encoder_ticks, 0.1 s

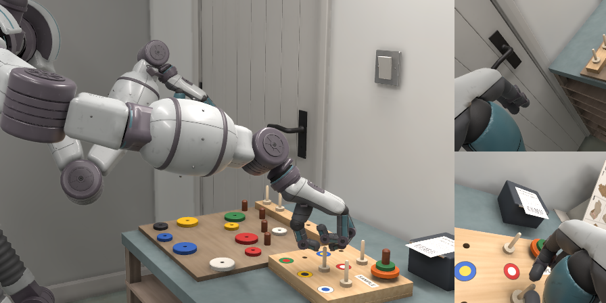R joints 95 59 -90 81 -127 44 -131, 860 -475 74, 6 -2 -100, 98 -18 6, 6, tips 24 39 133, 27 77 135, 9 55 90. L joints 43 -23 17 138 -19 -115 -32, 561 217 206, 0 0 -100, -100 0 0, 119, tips 21 13 152, 30 -130 154, 6 -130 154. Torso joints 494. Base. Camera 634 -1710 571, 2 97 -22, 100 -2 0
3129,2717,1026,2966,599,2549,562,6,24,39,133,27,77,135,9,55,90,2543,1781,2239,3624,1830,737,1687,119,21,13,152,30,-130,154,6,-130,154,494,0,0,2048

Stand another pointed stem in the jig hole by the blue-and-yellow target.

3147,2719,1035,3004,593,2592,579,6,24,39,133,27,77,135,9,54,92,2543,1781,2240,3623,1831,737,1687,119,21,13,152,30,-130,154,6,-130,154,495,0,0,2048
